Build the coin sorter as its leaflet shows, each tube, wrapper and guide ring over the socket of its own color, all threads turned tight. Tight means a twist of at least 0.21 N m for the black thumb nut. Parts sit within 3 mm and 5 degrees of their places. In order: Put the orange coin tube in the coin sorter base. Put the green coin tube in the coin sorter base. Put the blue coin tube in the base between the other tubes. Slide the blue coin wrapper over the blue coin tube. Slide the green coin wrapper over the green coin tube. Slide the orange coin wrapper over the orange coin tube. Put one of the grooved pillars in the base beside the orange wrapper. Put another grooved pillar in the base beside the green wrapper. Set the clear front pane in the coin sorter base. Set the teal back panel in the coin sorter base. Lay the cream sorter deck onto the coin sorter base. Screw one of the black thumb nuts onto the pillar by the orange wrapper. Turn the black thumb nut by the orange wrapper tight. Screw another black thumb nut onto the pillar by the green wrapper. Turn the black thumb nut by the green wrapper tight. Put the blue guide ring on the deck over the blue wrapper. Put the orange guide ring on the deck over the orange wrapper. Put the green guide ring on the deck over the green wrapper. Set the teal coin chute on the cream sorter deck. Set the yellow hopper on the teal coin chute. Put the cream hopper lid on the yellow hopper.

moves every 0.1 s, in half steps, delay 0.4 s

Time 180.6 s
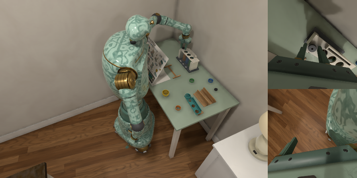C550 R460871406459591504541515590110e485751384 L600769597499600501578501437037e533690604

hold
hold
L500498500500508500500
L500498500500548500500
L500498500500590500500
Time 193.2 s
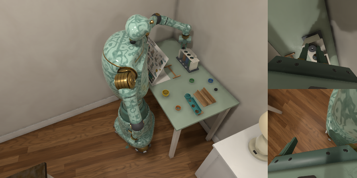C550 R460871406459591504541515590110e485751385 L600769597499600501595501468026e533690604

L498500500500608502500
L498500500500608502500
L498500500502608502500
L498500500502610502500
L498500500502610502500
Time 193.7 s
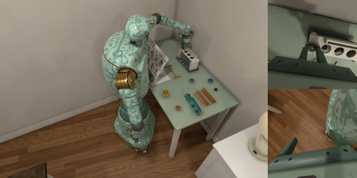C550 R460871406459591504541515590110e485751384 L600769597500600500523500403026e533690604

L498500502502608502500
L498500502502608500500
L498500502502608500500
L500500502502608500500
L500500502502610500500
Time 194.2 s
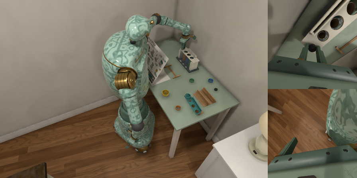C550 R460871406459591504541515590110e485751384 L600769597499600500428500430026e533691604

L500500502502610500500e502496500
L500500502502610500500
L500500500500598500500
L498500500500576500500
L498500500500562500500
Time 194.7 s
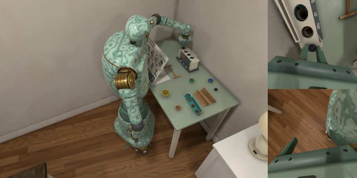C550 R460872406459591504541515590110e485751384 L600769597499600500403499526026e533692604

L498500500500560502500
L498500500500558502500
L498500500500558500500
L498500500500558500500
L500500500500556500500
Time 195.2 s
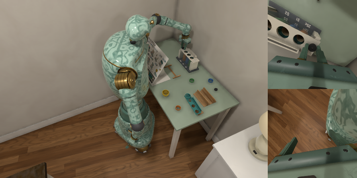C550 R460872406459591504541515590110e485751384 L600769597499600500446499584027e533691604

L500500500502544500500
L498500500502524500500
hold
hold
L500500502500504500510
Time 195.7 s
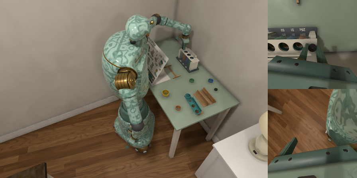C550 R460871406459591504541515590110e485751384 L600769597499600500494500600027e533692604

hold
L500500500
L500498498500500500500
hold
hold
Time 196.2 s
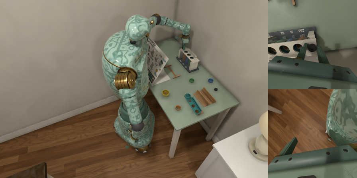C550 R460871406459591504541515590110e485751384 L600769597500600501500499600037e533692604

hold
L500482500
L497466496500496500500
L487462479500482500500
L474468459498464500510
L463470436498448500500
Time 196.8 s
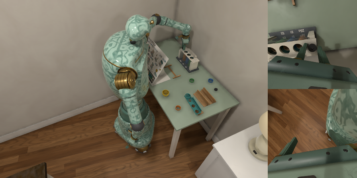C550 R460871406459591504541515590110e485751384 L600769597499600501501499600037e533692604

L453472419498436500500
L450476412498430500500
L450482412498430502500
L460486423498442502500
L470492439498456502500
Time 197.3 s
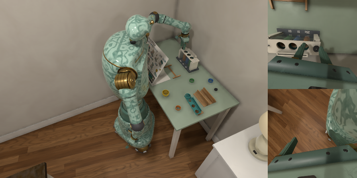C550 R460871406459591504541515590110e485751384 L595760589500600501476499597047e528687607

L481496466498476502500
L492500487498492500500
L500500498
hold
hold
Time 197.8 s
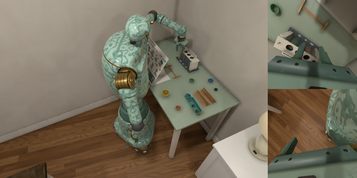C550 R460871406459591504541515590110e485751384 L584756568500600501427499569047e526686608

hold
B500500496
B501499485
B502498469
B504496453
B504495442
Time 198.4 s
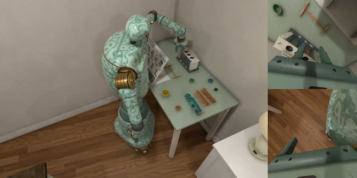C550 R460871406459591504541515590110e485751384 L583756566499600500425500566047e527686608

B504495435
B505495433
B505496435
B504496441
B503496452
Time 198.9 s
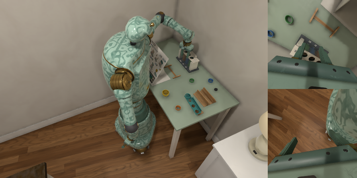C550 R451871406460591509553515583110e473751381 L595756548499600500434500576047e544686597

B502497466
B501499482
hold
L499500503500500500500
hold
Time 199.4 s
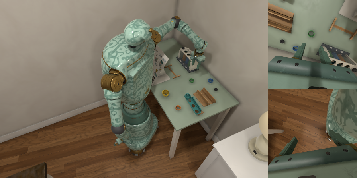C550 R436872410463591518571515569110e452751381 L609756515499600500454500589047e571686574

hold
hold
hold
L519508489500482500500
L540516477500460500500
